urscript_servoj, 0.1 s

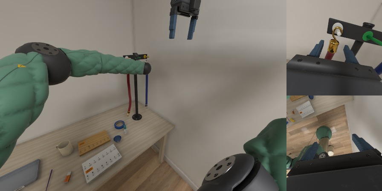R joints 18 130 15 112 -40 103 -153, 446 -464 828, 0 0 -100, 0 -100 0, 110. L joints 115 -20 -110 62 -148 80 103, 907 -430 652, 99 10 1, 10 -99 0, 65. Torso joints 720. Camera 137 -61 789, 74 -49 -45, -56 -83 0
servoj([0.3099, 2.2745, 0.2695, 1.9468, -0.6955, 1.7973, -2.6749]) # right
rq_move(0) # right
servoj([2.0007, -0.3549, -1.9246, 1.0782, -2.5849, 1.4011, 1.7980]) # left
rq_move(105) # left
set_torso([0.720])

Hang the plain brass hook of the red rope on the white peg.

servoj([2.0030, -0.3530, -1.9231, 1.0874, -2.5844, 1.4074, 1.8005]) # left
